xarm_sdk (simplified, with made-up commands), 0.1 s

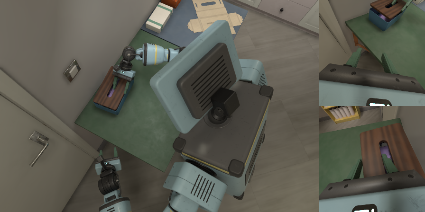R 587 -65 98, -9 74 -67, 99 11 -1, 58. L 455 262 116, 51 -60 -61, -76 -64 -1, 59. Base. Camera 162 350 1302, 14 -33 -93, -89 -46 3
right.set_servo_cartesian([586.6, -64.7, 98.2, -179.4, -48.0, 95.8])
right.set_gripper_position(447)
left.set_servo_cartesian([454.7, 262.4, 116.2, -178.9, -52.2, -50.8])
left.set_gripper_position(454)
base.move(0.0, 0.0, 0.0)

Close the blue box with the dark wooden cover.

right.set_servo_cartesian([586.2, -64.9, 99.0, -180.3, -48.2, 96.5])
right.set_gripper_position(370)
left.set_servo_cartesian([454.5, 262.4, 116.3, -178.9, -52.2, -50.8])
